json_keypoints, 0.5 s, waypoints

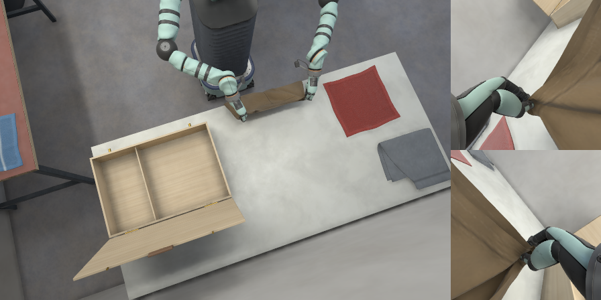R 667 -128 901, 17 3 -98, 97 16 18, 0, tips 11 41 100, 19 46 105, 8 52 107. L 672 202 901, 17 -5 -98, -95 27 -18, 0, tips 17 -41 102, 19 -47 106, 6 -41 103. Base. Camera 1057 -352 2243, -19 7 -98, 32 95 1
{"right": {"points": [646.2, -131.2, 1019.0, 657.3, -129.3, 899.1, 676.7, -126.0, 902.6], "thumb": [10.7, 41.1, 100.4], "index": [19.4, 46.1, 105.0], "middle": [7.5, 52.2, 106.6]}, "left": {"points": [651.2, 208.8, 1019.5, 662.2, 205.2, 899.6, 681.2, 199.8, 903.2], "thumb": [16.9, -41.5, 101.7], "index": [18.8, -47.0, 106.3], "middle": [5.5, -41.3, 103.3]}, "base": [0.0, 0.0, 0.000]}

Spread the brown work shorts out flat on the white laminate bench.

{"right": {"points": [645.7, -131.4, 1018.9, 656.7, -129.5, 899.0, 676.2, -126.3, 902.5], "thumb": [17.7, 67.9, 82.0], "index": [15.5, 21.6, 90.0], "middle": [4.5, 34.3, 97.7]}, "left": {"points": [651.6, 209.1, 1019.6, 662.5, 205.5, 899.7, 681.4, 200.2, 903.3], "thumb": [19.1, -71.1, 80.3], "index": [14.8, -17.3, 88.8], "middle": [4.0, -32.3, 97.9]}, "base": [-0.8, 0.0, 0.000]}
